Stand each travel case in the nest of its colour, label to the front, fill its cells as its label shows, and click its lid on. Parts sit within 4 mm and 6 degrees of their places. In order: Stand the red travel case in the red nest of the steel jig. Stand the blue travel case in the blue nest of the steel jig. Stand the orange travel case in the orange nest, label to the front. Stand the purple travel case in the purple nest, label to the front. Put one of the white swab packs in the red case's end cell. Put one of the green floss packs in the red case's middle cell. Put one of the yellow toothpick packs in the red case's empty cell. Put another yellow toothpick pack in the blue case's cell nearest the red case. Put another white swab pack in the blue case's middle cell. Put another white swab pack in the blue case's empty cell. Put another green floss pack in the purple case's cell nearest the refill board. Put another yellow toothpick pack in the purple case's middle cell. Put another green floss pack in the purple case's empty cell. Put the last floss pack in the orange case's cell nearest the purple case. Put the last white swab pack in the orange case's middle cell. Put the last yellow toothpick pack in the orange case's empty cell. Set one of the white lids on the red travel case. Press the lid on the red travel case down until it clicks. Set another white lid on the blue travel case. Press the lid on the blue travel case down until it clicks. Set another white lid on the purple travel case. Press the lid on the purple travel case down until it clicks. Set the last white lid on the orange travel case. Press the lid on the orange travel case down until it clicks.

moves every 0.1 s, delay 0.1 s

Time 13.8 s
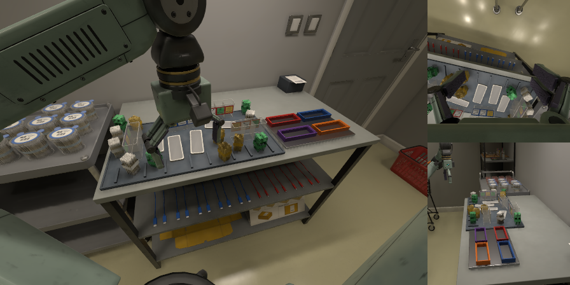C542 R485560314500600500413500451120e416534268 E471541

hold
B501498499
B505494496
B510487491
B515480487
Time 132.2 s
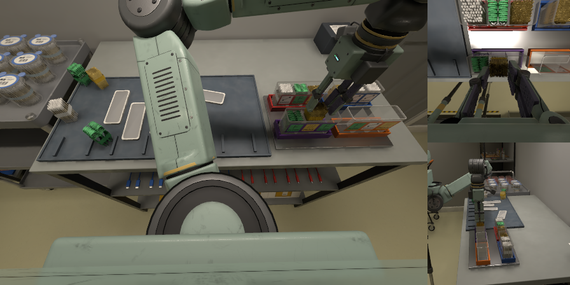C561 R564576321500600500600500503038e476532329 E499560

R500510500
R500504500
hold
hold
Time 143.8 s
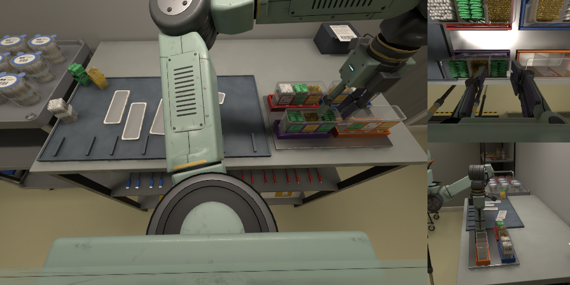C561 R574580322500600500600500503049e485534332 E499560

R460494511e463508495
R451495514500501501500e454510492
R447496515500502501500
R447498515500503501500
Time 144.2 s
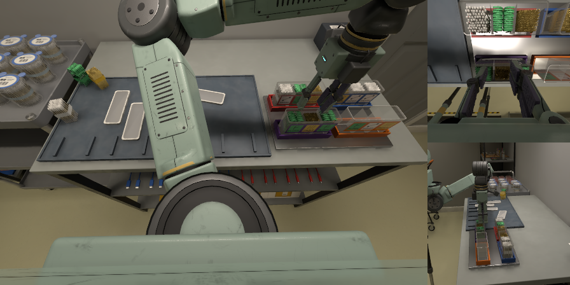C561 R559577326500600500600500502045e471537329 E499560

R446499515499503500500e450508478
R447499515499504500500e452502472
R447499515500504501500e455497467
R447499514500503501500e460498466
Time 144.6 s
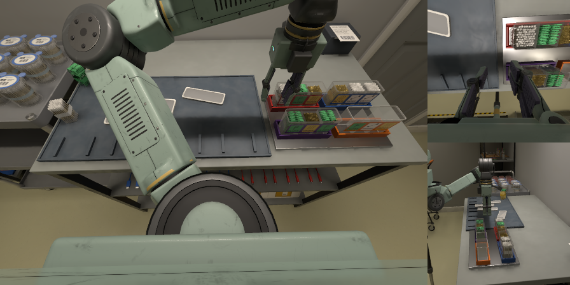C561 R535577332501600500600499498045e449541320 E499560

R447499514500503501500e463504467
R446500515500504501500e466500464
R446500515500504501500e470499463
R447499515500503501500e474496462
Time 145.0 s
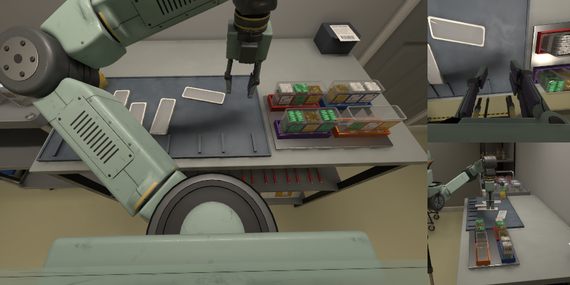C561 R512576338501600500600499492045e433541304 E499560

R446500515500503501500e478501467
R446500515500503501500e481499467
R447500515500504500500e485497469
R448500515500504500500e488499474
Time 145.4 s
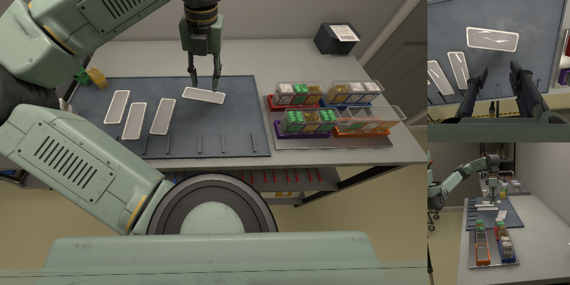C561 R489576344500600500599500487045e423541289 E499560

R447500515501503501500e491495475
R447500515501503501500e493497479
R448499514500504501500
R447501515500504501500
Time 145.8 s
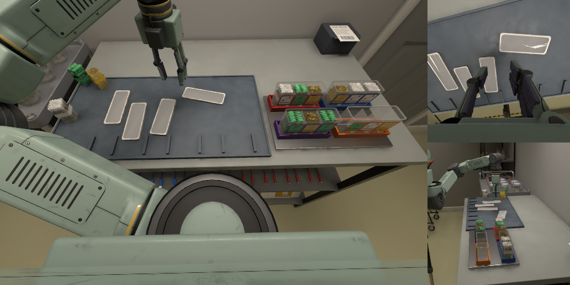C560 R466576351500600500598500482045e418540278 E499560

R448501515500503500500e498496489
R446500515500503500500e500492491
R446499515501504501500
R448500516501504501500
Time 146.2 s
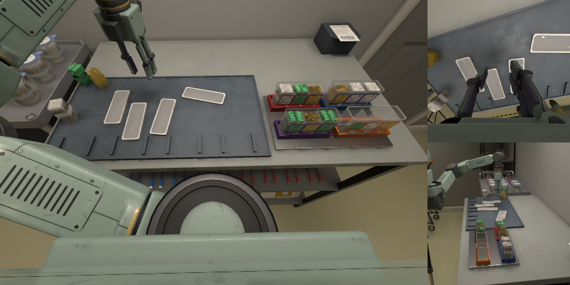C560 R442576357501600499597499477045e417541274 E499560

R447501516501503501500
R448501515500503501500
R447501515500504501500
R447501517501504501500
